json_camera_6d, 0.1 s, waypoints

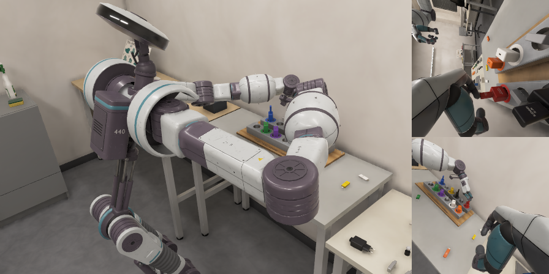R 403 1 1306, 9 86 49, 62 -44 65, 15, tips 24 33 133, 26 83 136, 9 54 93. L 575 -66 1743, 82 54 20, 12 -50 85, 15, tips 24 -33 133, 26 -82 135, 9 -55 92. Base. Camera 1008, -9 -86 -50
{"right": {"position": [0.403, 0.001, 1.306], "rotation": [-0.776, -0.250, 0.579, 0.624, -0.436, 0.648], "gripper": 0.015, "thumb": [0.024, 0.033, 0.133], "index": [0.026, 0.083, 0.136], "middle": [0.009, 0.054, 0.093]}, "left": {"position": [0.575, -0.066, 1.743], "rotation": [-0.559, 0.677, 0.478, 0.120, -0.505, 0.855], "gripper": 0.015, "thumb": [0.024, -0.033, 0.133], "index": [0.026, -0.082, 0.135], "middle": [0.009, -0.055, 0.092]}, "base": [0.000, 0.000, 0.000]}

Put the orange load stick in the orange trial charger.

{"right": {"position": [0.406, 0.021, 1.329], "rotation": [-0.636, -0.371, 0.676, 0.769, -0.377, 0.516], "gripper": 0.016, "thumb": [0.024, 0.034, 0.133], "index": [0.026, 0.084, 0.136], "middle": [0.009, 0.054, 0.092]}, "left": {"position": [0.553, -0.094, 1.737], "rotation": [-0.587, 0.681, 0.438, 0.046, -0.512, 0.858], "gripper": 0.016, "thumb": [0.025, -0.033, 0.134], "index": [0.025, -0.084, 0.138], "middle": [0.009, -0.055, 0.093]}, "base": [0.000, 0.000, 0.000]}
